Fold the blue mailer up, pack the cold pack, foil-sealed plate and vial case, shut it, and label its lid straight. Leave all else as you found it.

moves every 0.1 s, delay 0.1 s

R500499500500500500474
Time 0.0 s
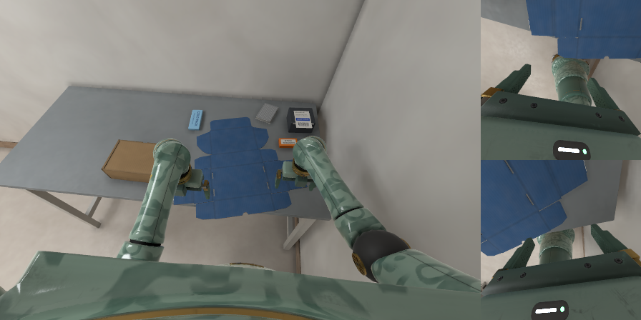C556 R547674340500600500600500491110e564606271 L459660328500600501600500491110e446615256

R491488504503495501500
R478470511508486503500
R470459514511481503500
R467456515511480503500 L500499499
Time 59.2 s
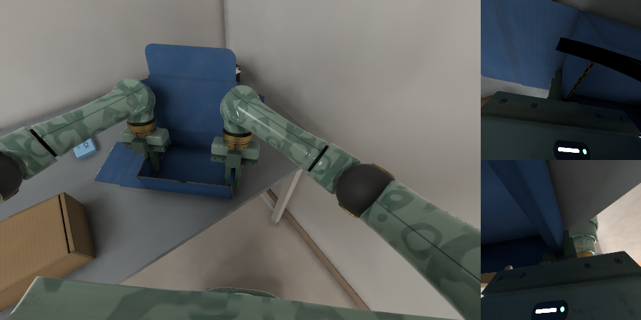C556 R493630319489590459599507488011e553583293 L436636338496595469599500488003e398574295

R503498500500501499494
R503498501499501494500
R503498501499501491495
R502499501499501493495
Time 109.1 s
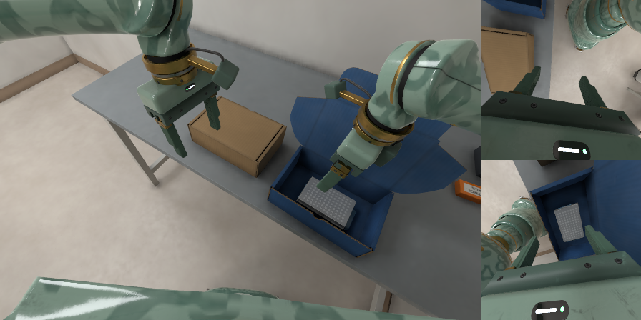C556 R546593309492599507564500577090e617555281 L481578318511599491435500424076e405526309

R503500498500500500500
hold
hold
hold
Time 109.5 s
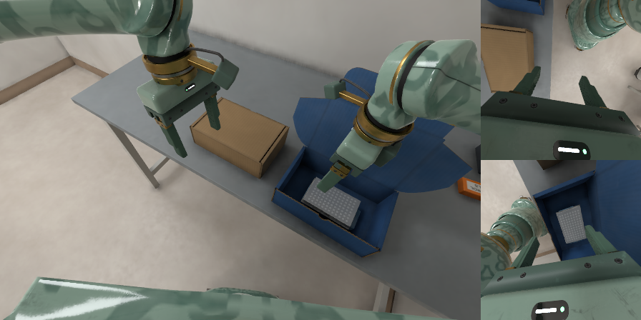C556 R546593309492599507564500577090e616555281 L481578318510599491435500424076e403526309

L499500500
hold
hold
hold
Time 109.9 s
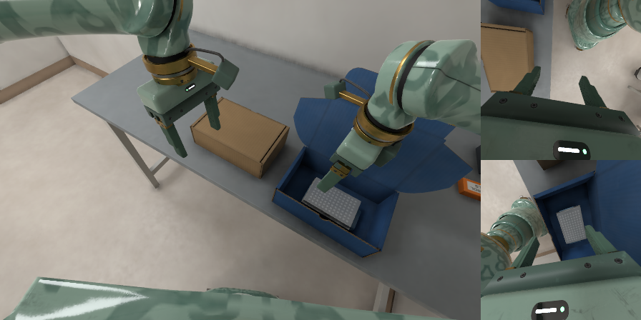C556 R546593309492599507564500577090e617555281 L481579318510599491435500424076e404526309

hold
R515478504502501499484
R530457508504501499500
R535450509505502499500
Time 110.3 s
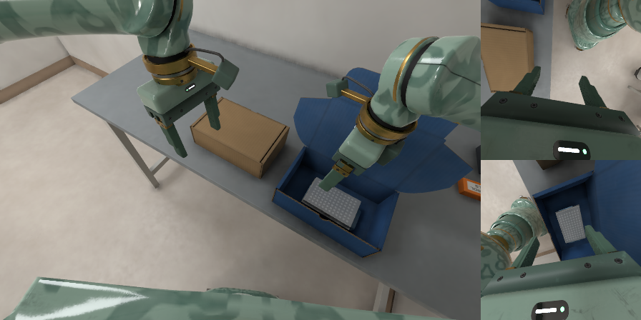C556 R549590309493599508565499576076e618552280 L481579318510599491435500424076e404526309

R535451509504502499500
R535453510504501498500
R537456509504501498500
R541464507503500497500e511486481
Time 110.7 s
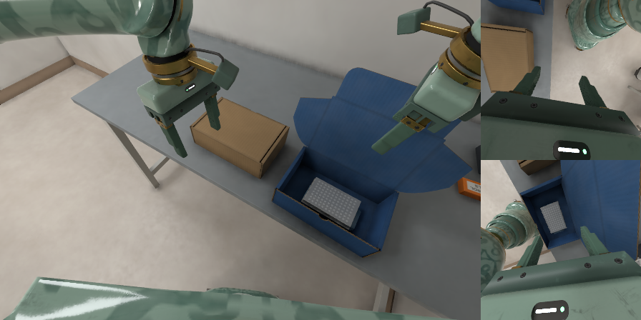C556 R564568314495599515566492575074e626538271 L481579318510599491435500424076e404526309

R545475506502498496500e511492479
R550487505499495494500e511492477
R554498503496493492500e510493477
R558506502495491492500e509500478
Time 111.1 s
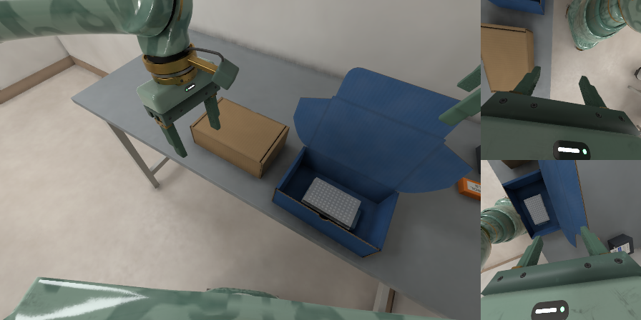C556 R584557317501599517563487577074e631532262 L481578318510599491435500424076e404526309

R557513502495491492500e508506480
R555521501496493493500e507512481
R552527500496495495500
R548534500496497497500
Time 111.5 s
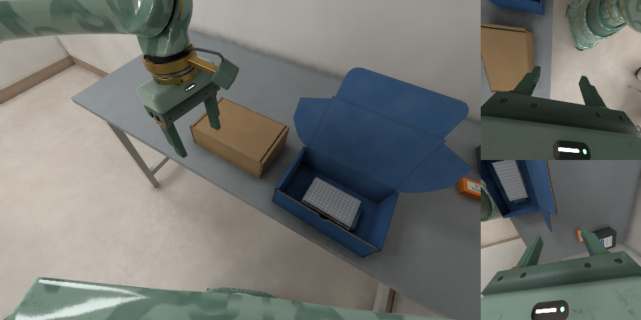C556 R609562318509599510552487585074e635534253 L481578318510599491435500424076e404526309

R545540500497498498500
R543544499497499499500
R542545499497499499500
R542547500497499499500
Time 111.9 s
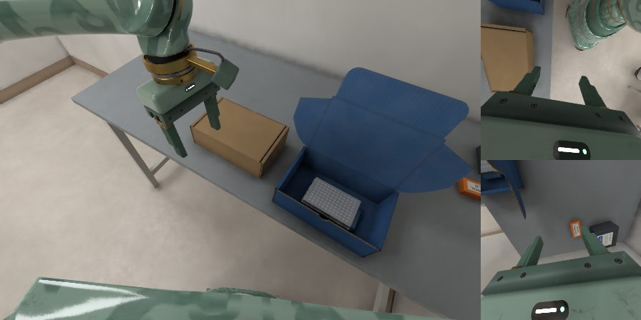C556 R629578318511599504548491587074e636540246 L481578318510599491435500424076e404526309

R542547500497499499500
R541545500497499499500
R541546499497499498500
R538548499497499498500
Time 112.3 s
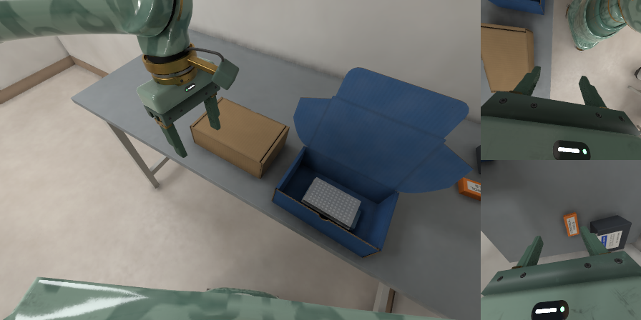C556 R647598318511599499547496588074e636545246 L481578318510599491435500424076e404526309

R533549500497499499500
R526552500
R519550500499500498500
R510532500
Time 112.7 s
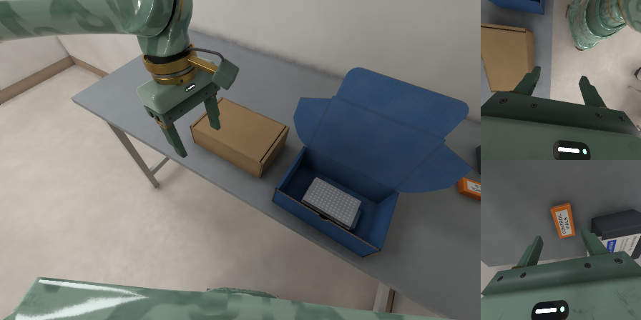C556 R662619317511599494546500589074e633553252 L481578318510599491435500424076e404526309

R502512500
R499502500
hold
R500503500
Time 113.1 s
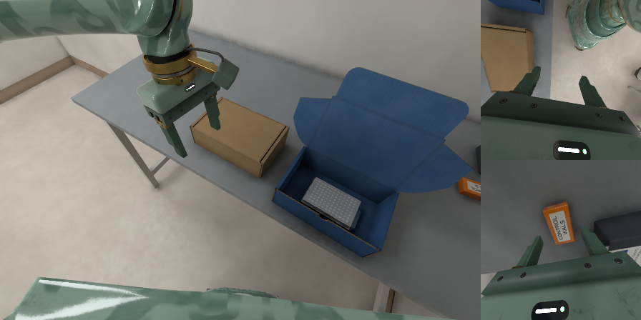C556 R664627317512599493546500589074e631557255 L481578318510599491435500424076e404526309

R501511500500499500500
R502518500
R502519499
R501515500
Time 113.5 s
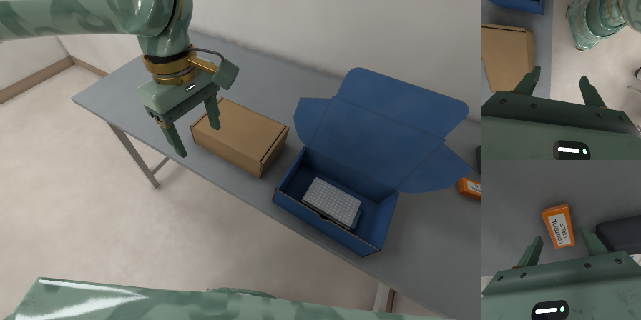C556 R665632317512599493545501589074e630559257 L481578318510599491435500424076e404526309

R500508500
hold
hold
hold
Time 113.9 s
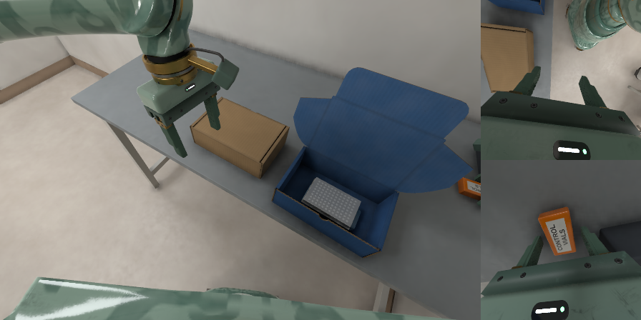C556 R665636317512599493545500589074e629561258 L481578318510599491435500424076e404526309

R500499499500500500480
hold
hold
R500500500
hold
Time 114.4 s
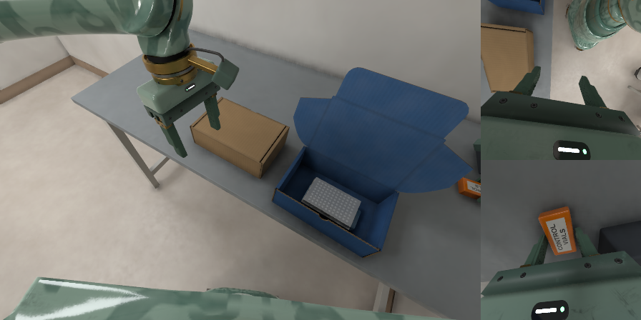C556 R665636317512599493545500589054e629561258 L481578318510599491435500424076e404526309

hold
hold
R500499500501500500496
hold
R500500499500500500496
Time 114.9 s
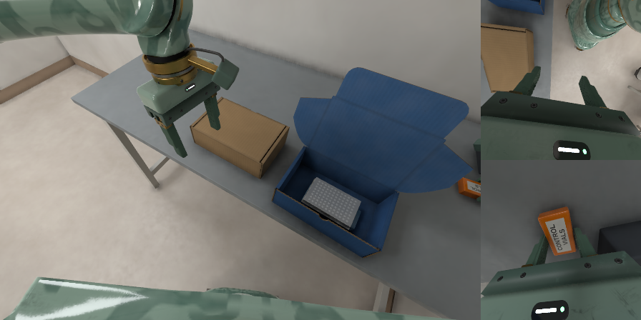C556 R665636317512599494545500589050e629561258 L481578318510599491435500424076e404526309

hold
R499500499500500500496
hold
R500500500
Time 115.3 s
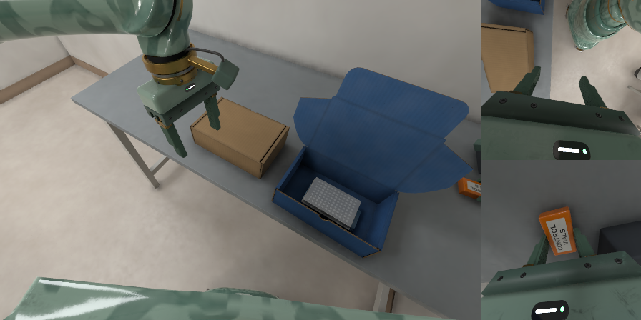C556 R665636317512599494545500589047e629561257 L481578318510599491435500424076e404526309

hold
hold
hold
R500492499
R499483499
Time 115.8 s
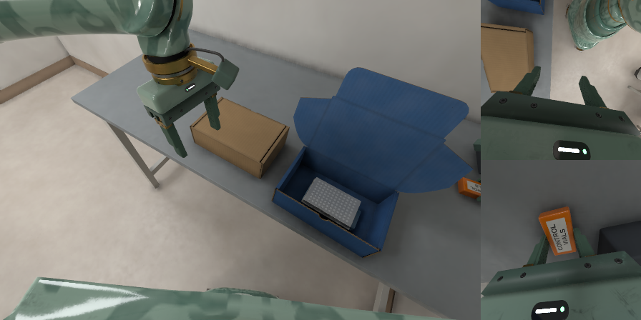C556 R665636317512599494545500589047e629561258 L481578318510599491435500424076e404526309

R497470500
R494459502
R488451504501498501500
R481445506502497502500
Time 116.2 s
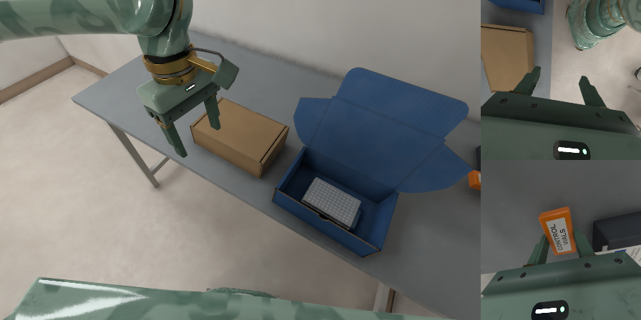C556 R664624318513599494545499589047e632556254 L481578318510599491435500424076e404526309

R473445509502497502500
R468447512503496502500
R465447513503495502500
R464447513503495502500
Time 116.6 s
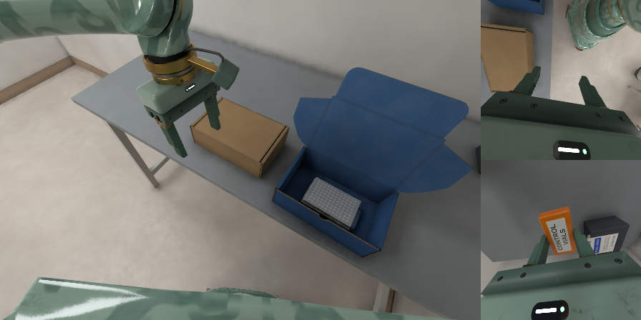C556 R653601322511599499541496591047e634548251 L481578318510599491435500424076e404526309

R465448514504496502500
R464448514504496502500
R464448514503496502500
R464448513503496502500
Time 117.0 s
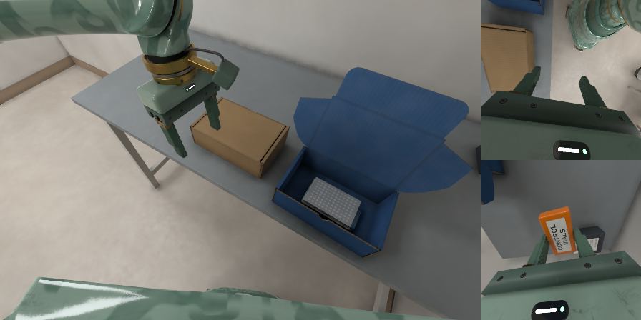C556 R638578328509599506535491593047e634543255 L481578318510599491435500424076e404526309

R463451511504495501500
R461456506504495501500
R458467497503497501500e497476504
R454477487502498501500e500478497
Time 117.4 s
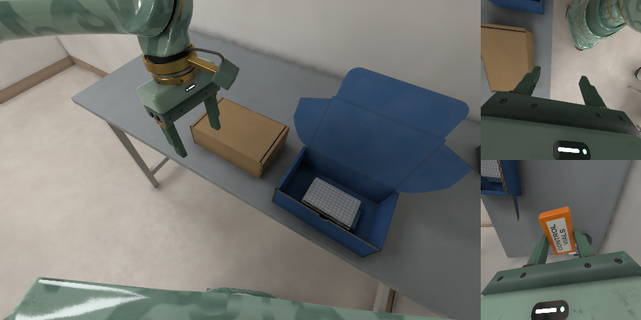C556 R622557333507599512528486595047e631534262 L481578318510599491435500424076e404526309

R451489478
R448499471500499500500
R447505469
R448509469500500500500
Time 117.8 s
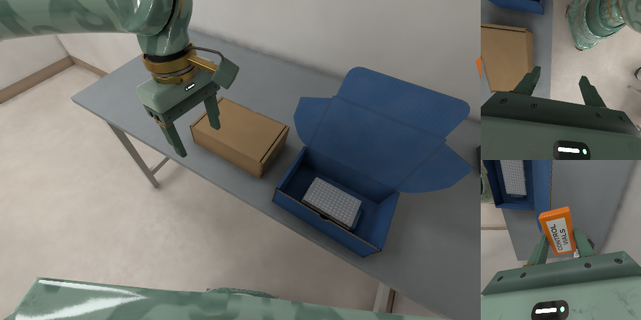C556 R601550324508599515526483595047e631527260 L481578318510599491435500424076e404526309

R454519474498502500500
R460531480496505500500
R467542488495508500500
R471552493494509500500
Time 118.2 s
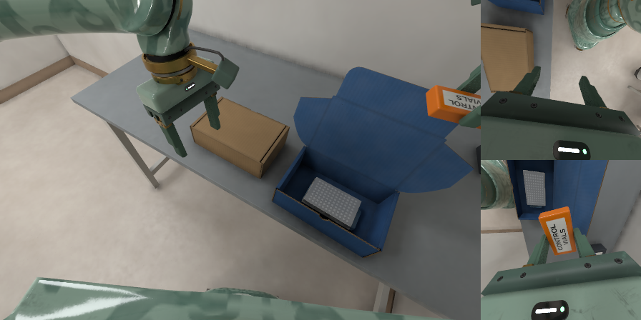C556 R581559313509599513529484594047e630526262 L481578318510599491435500424076e404526309

R474557496494510500500
R476558497495510500500
R476559497495510500500e486532522
R476559497495510500500
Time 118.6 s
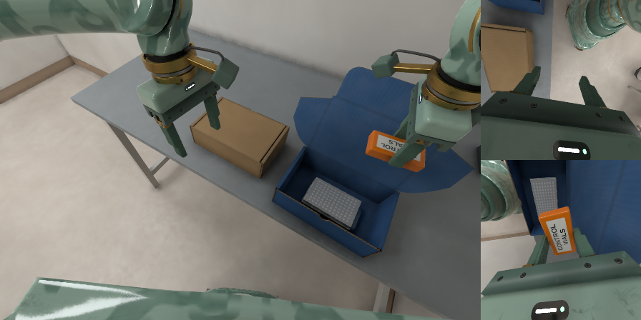C556 R569583311511599503543492590047e625534272 L481578318510599491435500424076e404526309

R476560497494511499500
R478556498495510499500
R486535499497506500500
R495512499
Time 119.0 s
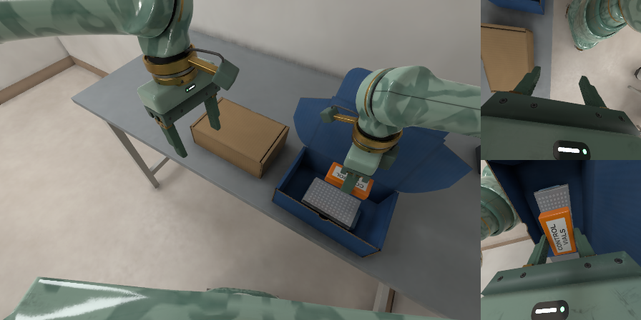C556 R558608309512599493556499583047e617548282 L481579318510599491435500424076e404526309

R500501499
hold
R500502500500500500508
R500514500
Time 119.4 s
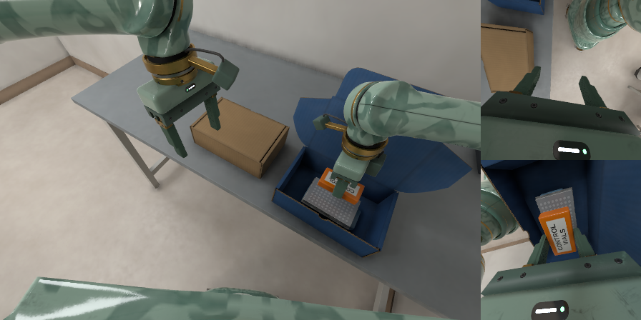C556 R557612309511599492558500582047e616550282 L481579318510599491435500424076e404526309

R500526499
R500528499
R500524500
R500517500
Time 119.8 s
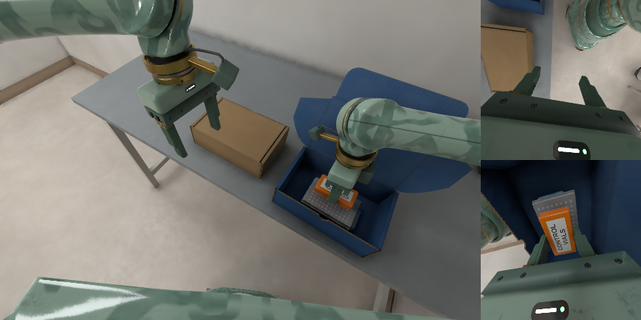C556 R557621309511599491558501582048e615556282 L481579318510599491435500424076e404526309

R500510500
R500505500
hold
R500499499
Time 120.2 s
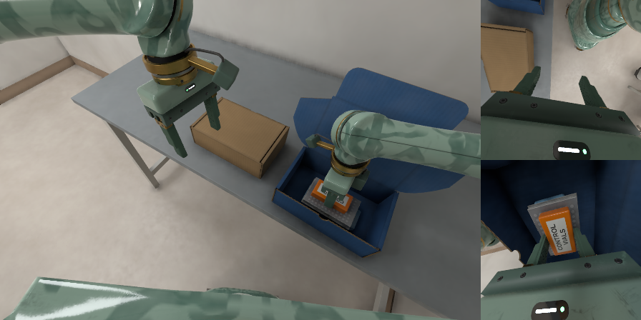C556 R557626309511599492558500582048e615559281 L481579318510599491435500424076e404526309

hold
R500499500500500500518 L499500503500499499531
L494500521497493493500
L488501540494487486500
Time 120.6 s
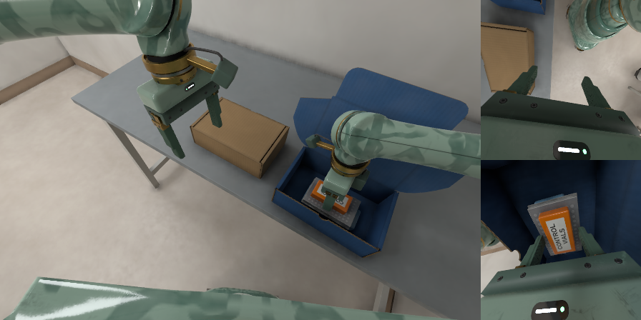C556 R557626309511599492558500582066e615559281 L481579320512599491437501423102e404527309

R499497500 L483503550493484483500
R500492499 L483503552494483482500
R500476499 L485502550494483482500
R500459499501498501500 L485502550494483483500
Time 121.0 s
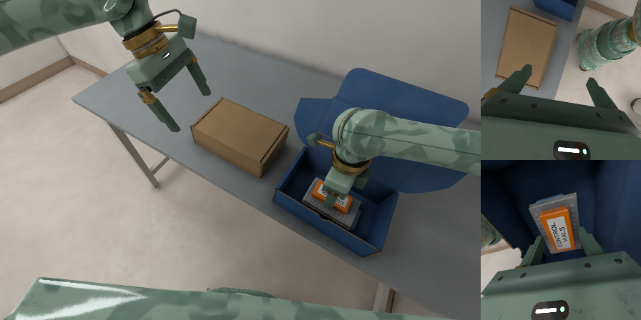C556 R557623309511599492558500582066e615558281 L474580341540591486458505409107e396536305

R499447500502493505500e512475495 L484502551494483483500
R499441499503487509540 L484502550494483482500
R499437499504483512540 L485502550494483482500
R498441499504482513540 L486502547495484484500
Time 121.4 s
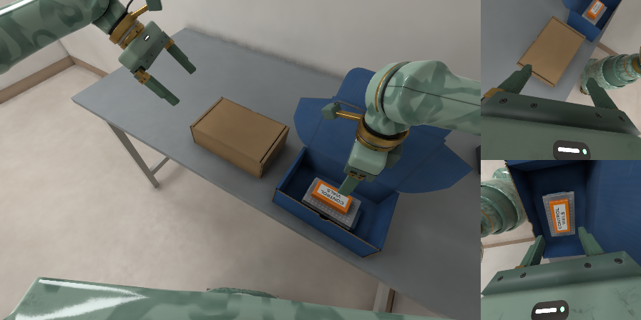C556 R557600309503600497546501589080e620548279 L467580363565575491483503402107e396544305

R499463499502488508511 L492501529497490490500
R499487499500496503500 L498500510
hold
R500500499
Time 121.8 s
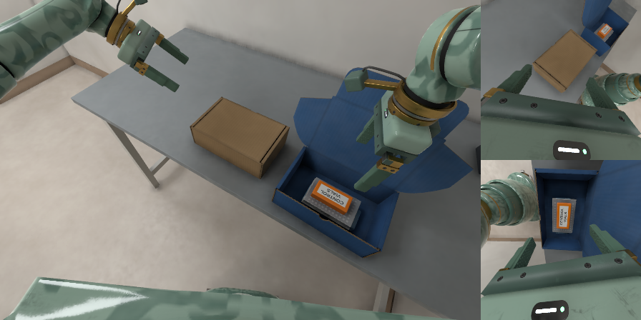C556 R557587309493600499533503594106e624541275 L464581374575566496495500400107e400548307

hold
hold
hold
B499501497
B497504487
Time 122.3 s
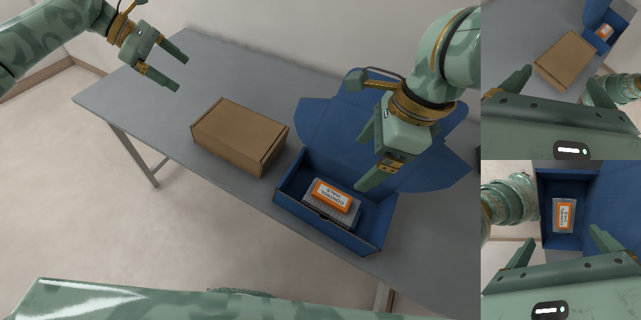C556 R557587309493600499533503594106e624541275 L464581374574567496495500400107e400548307

B493509474
B489514460
B487518449
B485521439
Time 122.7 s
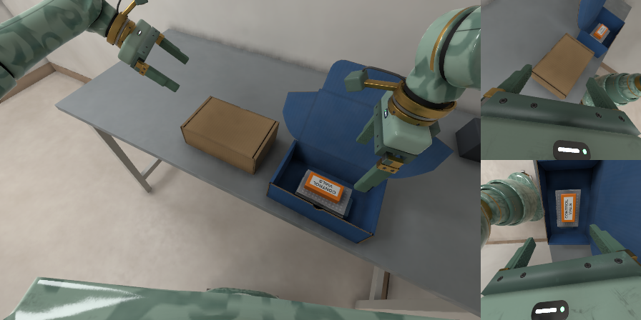C556 R557587309493600499533503594106e623541278 L464581374574567496495500400107e399548305

B483523433
B482524428
B482525427
B482525429
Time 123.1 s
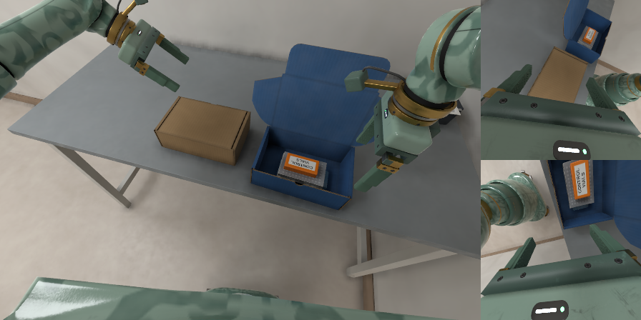C556 R557587309493600499533503594106e623541280 L464581374574567496495500400107e399548305

B483523434
B485520440
B488517450
B490513460
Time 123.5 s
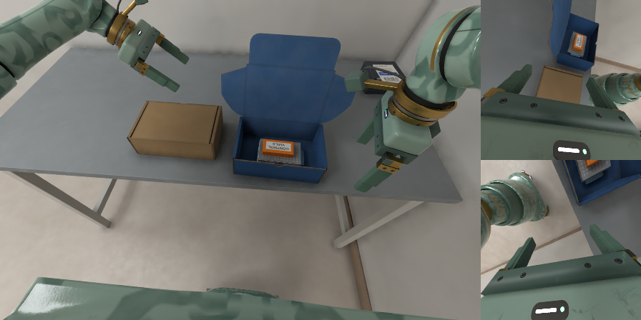C556 R557587309493600499533503594106e624541278 L464581374574567496495500400107e399548306

B493509474
B497504489
hold
hold
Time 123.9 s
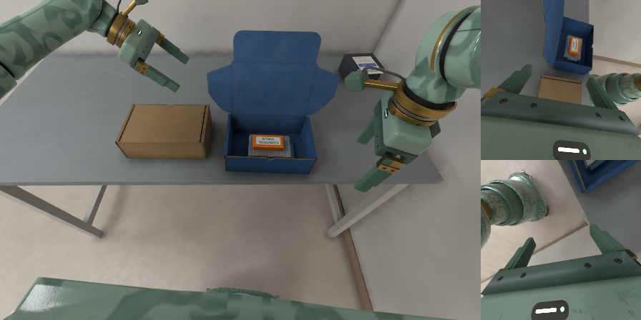C556 R557587309493600499533503594106e624541275 L464581374574567496495500400107e400548307

hold
hold
hold
hold
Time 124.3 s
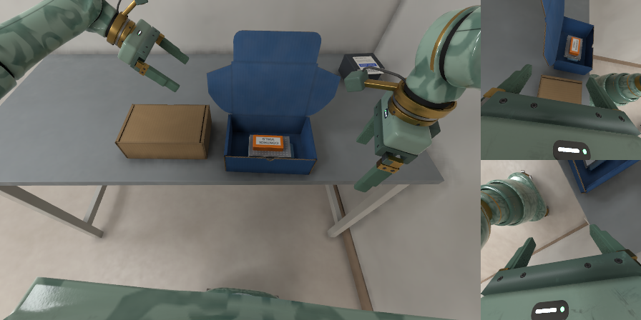C556 R557587309493600499533503594106e624541275 L464581374574567496495500400107e400548307

R508490524501497502500 L513512505e513511505
R515479548502494505500 L523522510e523516509
R518477557502493506500 L518517508e517510507
R519476558502492505500
